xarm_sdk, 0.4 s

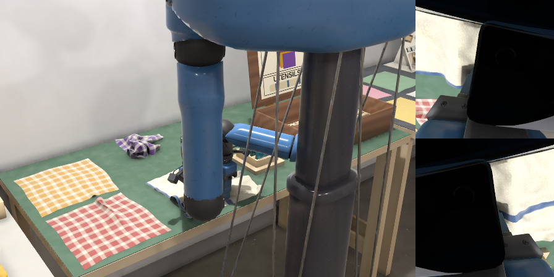R 320 -29 817, 3 0 -100, 100 3 3, 36. L 317 83 817, 4 0 -100, -100 -3 -4, 36. Base. Camera -818 840 1678, 74 -53 -42, -59 -81 -1
right.set_servo_cartesian([320.4, -29.5, 816.9, 178.0, 0.3, 91.9])
right.set_gripper_position(326)
left.set_servo_cartesian([317.1, 82.7, 817.2, -178.0, -0.1, -88.2])
left.set_gripper_position(327)
base.move(0.0, 0.0, 0.0)

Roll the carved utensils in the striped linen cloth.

right.set_servo_cartesian([320.5, -29.5, 821.4, 177.9, 0.3, 92.0])
left.set_servo_cartesian([317.2, 82.7, 821.5, -178.0, -0.1, -88.2])
base.move(-0.2, 0.1, 0.0)
